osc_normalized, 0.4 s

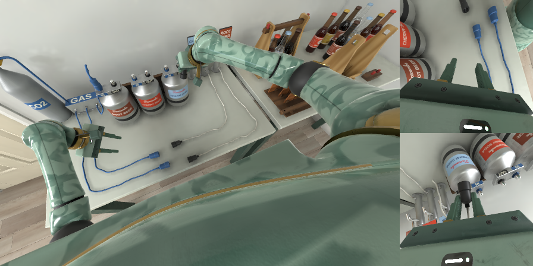R 601 -168 272, 60 22 -77, -4 97 24, 23. L 445 196 145, 6 -46 -89, -82 49 -31, 44. Base. Camera 100 -25 691, 42 -18 -89, -39 -92 0

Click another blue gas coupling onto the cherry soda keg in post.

[0.291, -0.022, 0.082, -0.266, -0.317, 0.336, 0.75, -0.215, -0.235, -0.367, -0.286, 0.454, 0.419, 0.19, 0.000, 0.000, 0.000]
